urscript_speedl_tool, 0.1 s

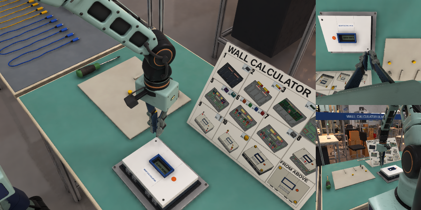R -5 679 547, 0 100 1, -82 -1 57, 8. Base. Camera 790, 0 73 68, 100 0 0

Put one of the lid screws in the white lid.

speedl(in_tool([0.005, 0.001, 0.005, 0.00, 0.00, 0.00]), a=5)
rq_move(244)
set_base([0.000, 0.000, 0.00])
